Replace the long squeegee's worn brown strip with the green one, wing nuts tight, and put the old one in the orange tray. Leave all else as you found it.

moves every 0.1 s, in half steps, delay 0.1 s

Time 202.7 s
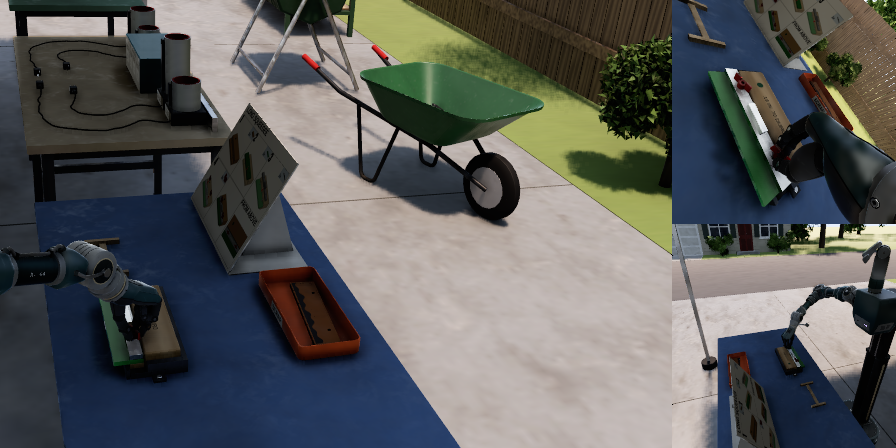C526 R426738605502600503558496582007t516535625i524557625m506556625r490543556l478542551e366662521

Rt501514496
R496502501t501515495i499491497m500493497
R498504502t501517494i498490496
R498506502t501518494
R498506502
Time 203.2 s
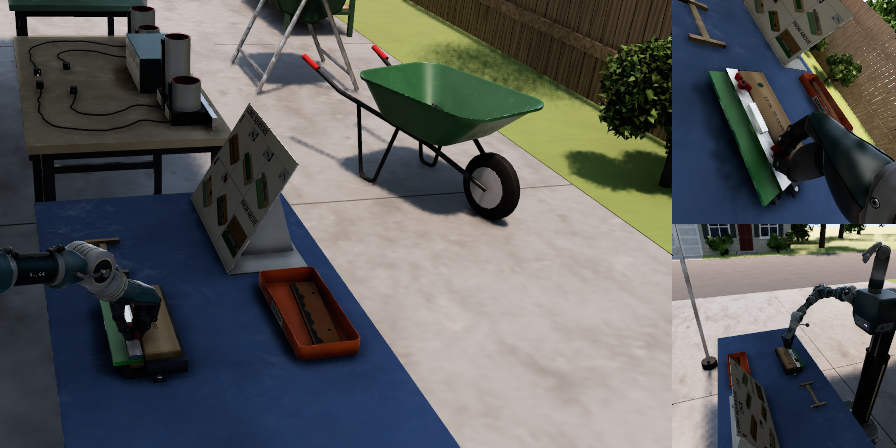C526 R426738605502600503558496582007t516535625i524558626m506556625r490543556l478542551e366662521

R496506501
R494506501
R492506500
hold
R496506501
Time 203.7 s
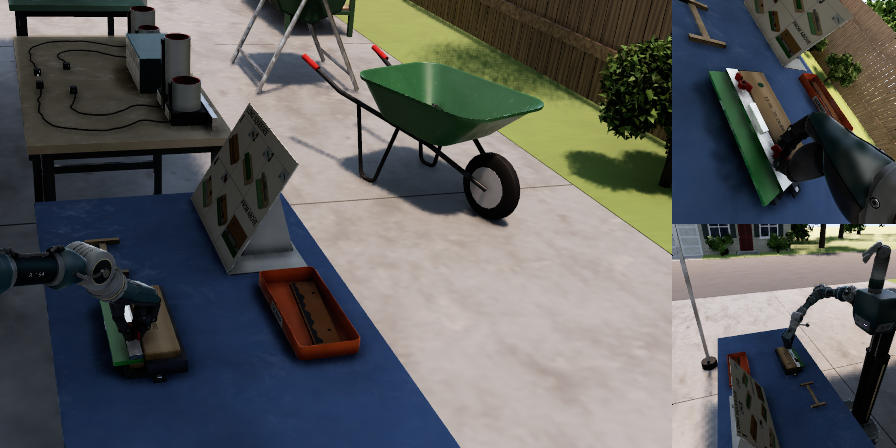C526 R426738605503600503558496582007t515536625i523558625m506556625r490543556l478542551e366662521

R496508501
R496510501
hold
R496510501
hold
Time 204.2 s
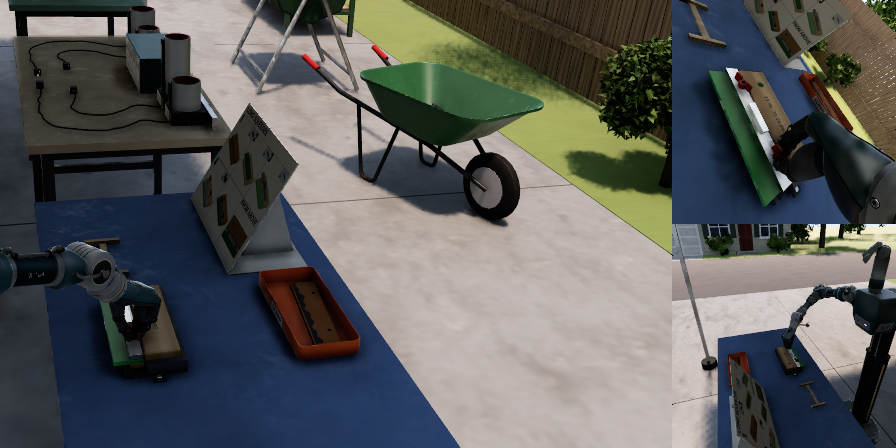C526 R426738605503600503558496582007t515536625i523558625m506556625r490543556l478542551e366662521

hold
R494510501498516502500
R494510501498532502500
R494510501498538500500
R494508501500536500500
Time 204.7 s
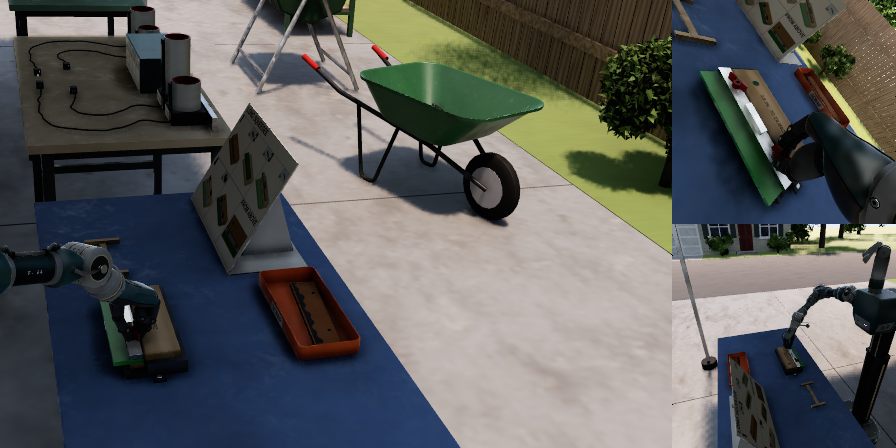C526 R426738605502600503566496575007t515536625i523558625m506557625r490543556l478542551e366663521

R496500503500522500500
R496494503
R496494503500502500500
hold
hold
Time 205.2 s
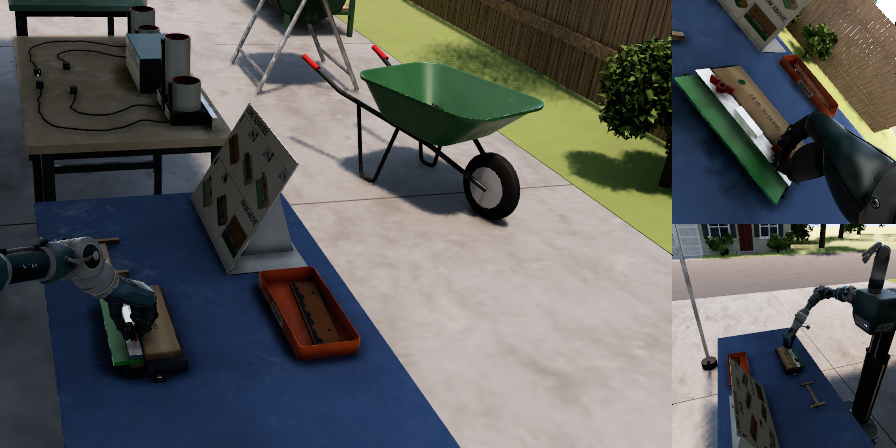C526 R426737605503600502578497562007t514536625i523558625m506557626r490543556l478542551e365664521

hold
R496498501500492500500
R496500501500476500500
R496502501500466500500
R498504500500464500500
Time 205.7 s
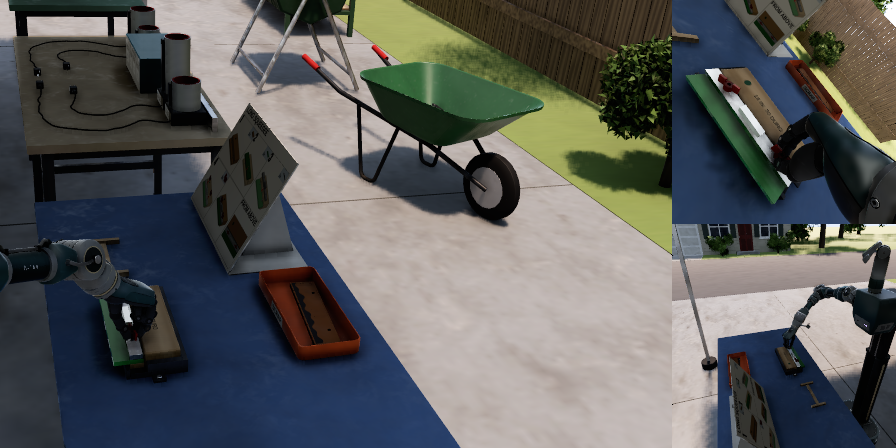C526 R425738605502600502571497571007t514536625i523558625m506557626r490543556l478542551e365663521

R500504502500472500500
R502502502500486500500
R500502502
R498500500
R494500501
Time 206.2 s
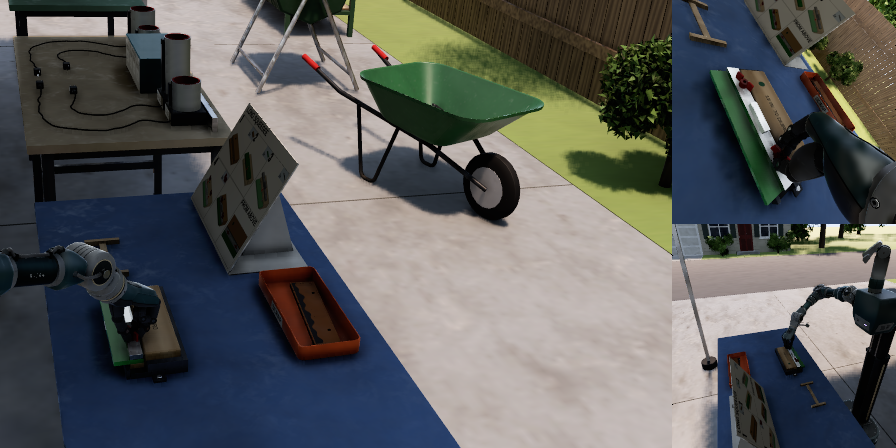C526 R426738605502600503558497581007t515535625i523558625m506556625r490543556l478542551e366662521

R494500499
hold
R496502501
R498504502
hold
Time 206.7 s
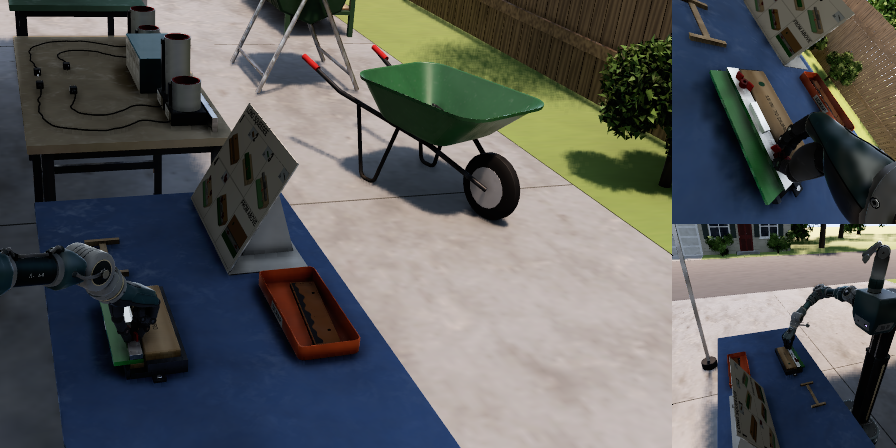C526 R425738605502600503558497581007t515536625i523558625m506556625r490543556l478542551e366662521

R498504500
hold
hold
R498506500500514500500
R496506501500530500500
R496504501498538500500
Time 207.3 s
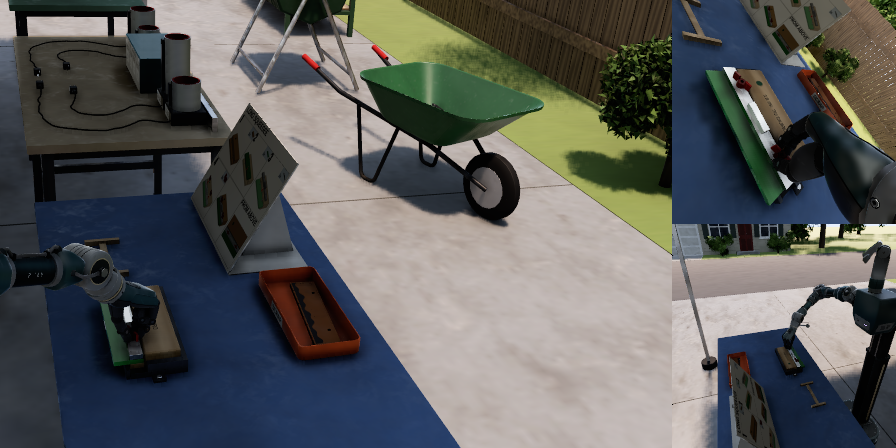C526 R425739605502600503563496577007t515536625i523558625m506556625r490543556l478542551e366662521

R498504502498536500500
R498500502500524500500
R498494500
hold
hold
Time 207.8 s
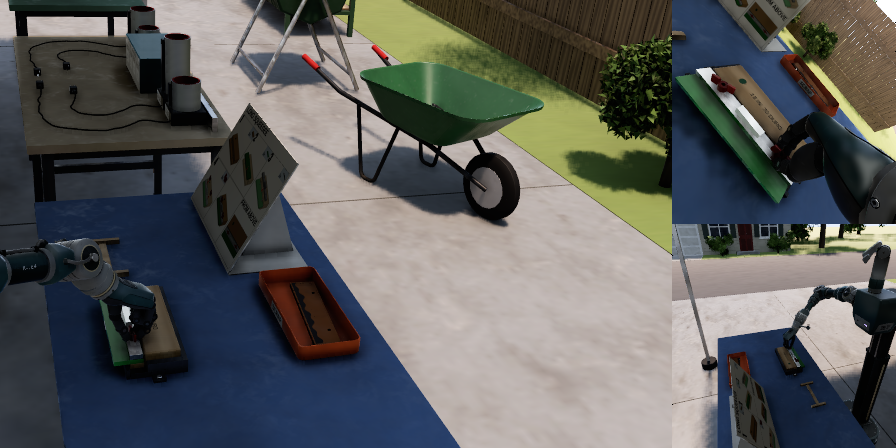C526 R425738605502600502578497562007t515536625i523558625m506557625r490543556l478542551e365664521

hold
R498496502500492498500
R500498502500476500500
R500500502500466500500
R500502502500464500500
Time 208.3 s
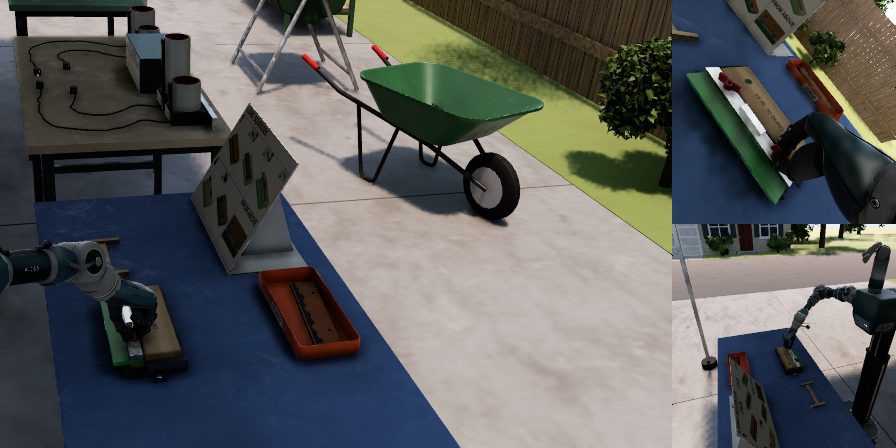C526 R426738605502600502571497571007t516535625i523558625m506556625r490543556l478542551e365663521

R500502502500472500500
R504504501500486500500t499518493m500495498
R502504502
R498504500
R494504501t498519493i499490496m500497499
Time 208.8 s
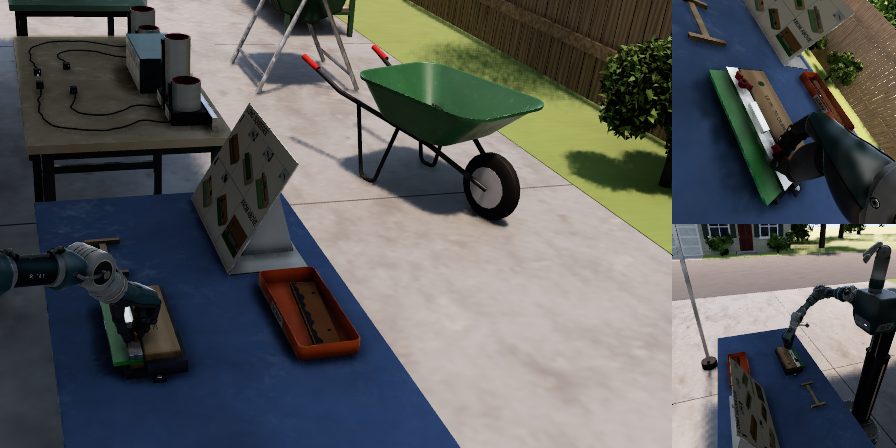C526 R426739605502600503558497581007t517535625i523558625m506554625r490543556l478542551e367663521

R492504501
R494504501
R498506502
Rt501518494i498491497m500494497
R498508502
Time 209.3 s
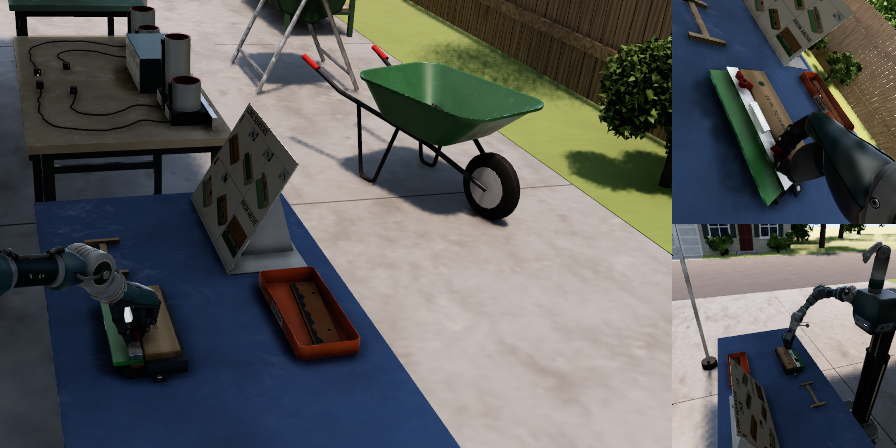C526 R426739605502600503558497581007t514535624i524557625m506556625r490543556l478542551e366663521

hold
R498508500
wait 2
R498508500498514500500
R498508500498530500500
R496508501500538500500t503519493
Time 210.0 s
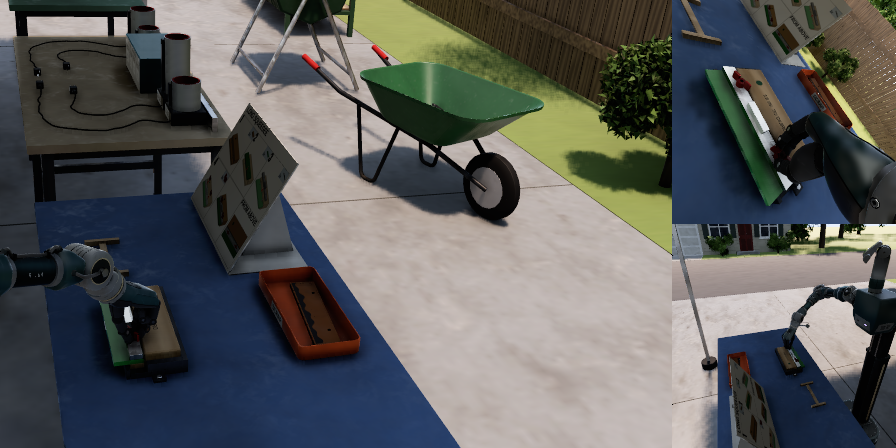C526 R426739605502600502563497577006t513535625i524556625m507556625r490543556l478542551e366663521

R498506500500536500500
R498500500500524500500
R498496502
R498496502
R498496502
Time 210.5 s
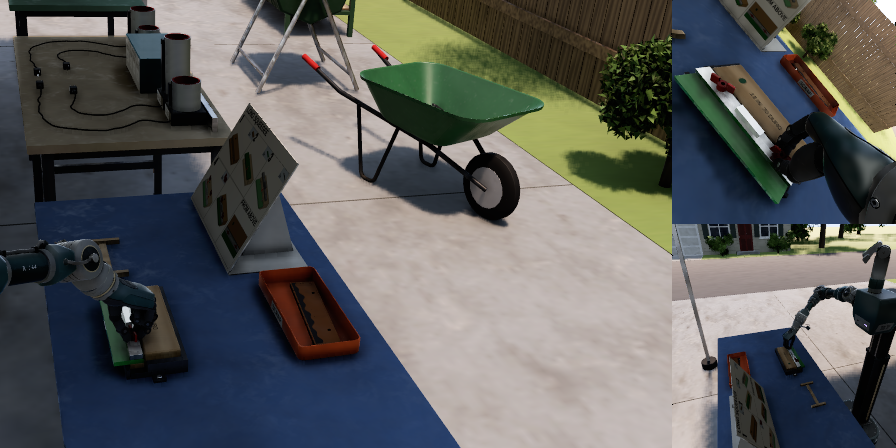C526 R426739605503600502578497563007t514535624i524557625m507557625r490543556l478542551e365664521

Rt504518494
hold
R498498502500498500500
R498498502500486500500
R498500502500470500500
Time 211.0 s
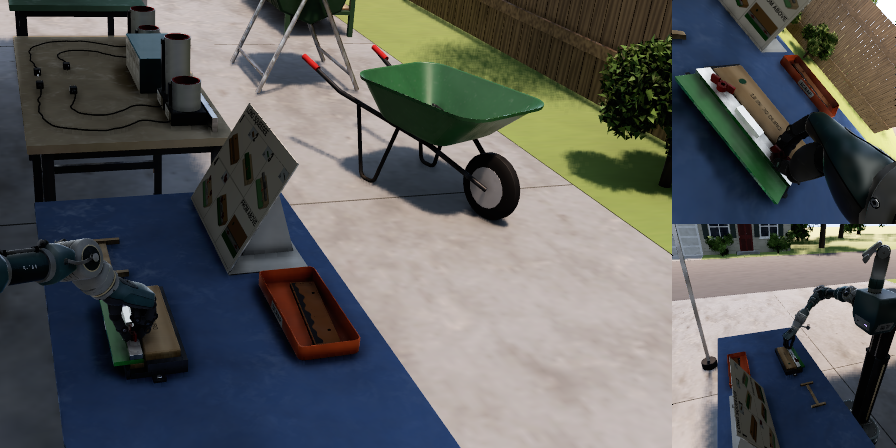C526 R426738605503600502577497564007t515535625i524557625m507556625r490543556l478542551e365664521

R498502502500464500500
R498502502500466500500
R502502502500478500500
R505504503
R498504502
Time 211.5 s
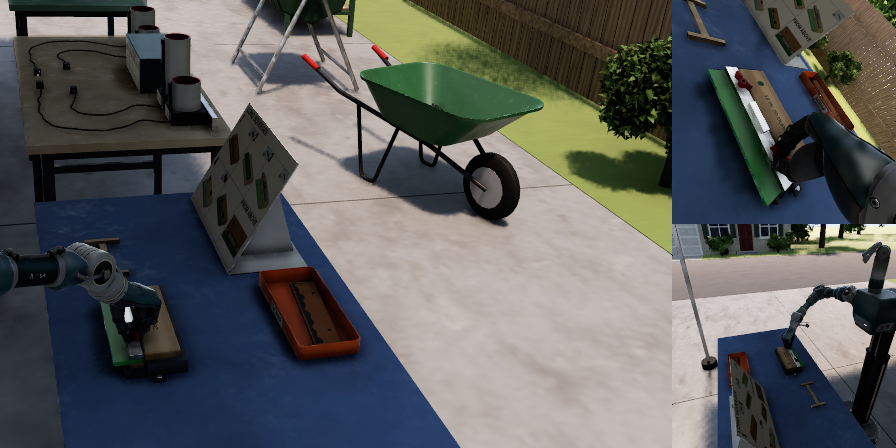C526 R426739605502600503558497581007t516535625i524557625m507555625r490543556l478542551e366663521

R494502501m499496499
R492502501
R490504502
R494504501
R498506502
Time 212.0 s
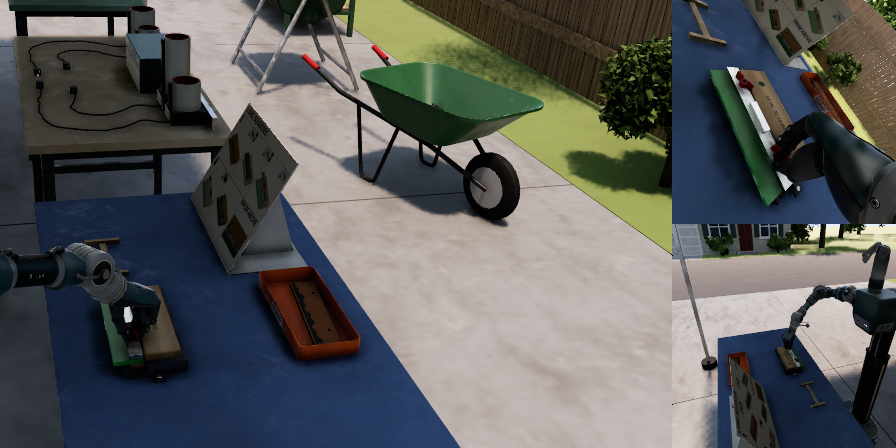C526 R426739605502600503558496581007t515535625i524557625m506556625r490543556l478542551e366662521

hold
R498508502
hold
hold
R498508500500516500500
R496508501498530500500
